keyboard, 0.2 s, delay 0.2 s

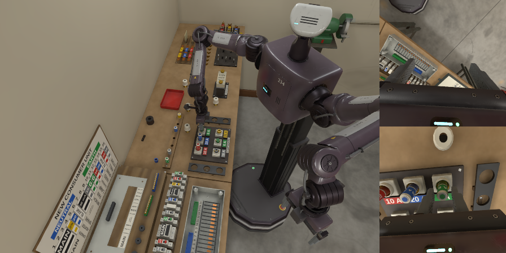R 12 1172 966, 0 100 0, 18 0 98, 34. L 283 779 260, 0 100 0, 43 0 -90, 110. Base. Camera 1249, -4 77 63, 100 5 0

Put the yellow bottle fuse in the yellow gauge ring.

R> a7 r21 w6
